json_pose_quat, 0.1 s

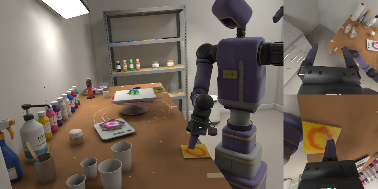R 431 -40 35, 30 -15 -94, 84 -42 34, 0. L 367 235 480, 85 -21 -48, -25 -97 -2, 68. Camera 1080 332 448, -70 -67 -25, -67 74 -8
{"right": {"position": [0.431, -0.040, 0.035], "rotation": [0.147, 0.836, 0.520, 0.091], "gripper": 0.000}, "left": {"position": [0.367, 0.235, 0.480], "rotation": [0.057, 0.854, -0.114, 0.504], "gripper": 0.068}}

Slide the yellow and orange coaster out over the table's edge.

{"right": {"position": [0.431, -0.040, 0.031]}}
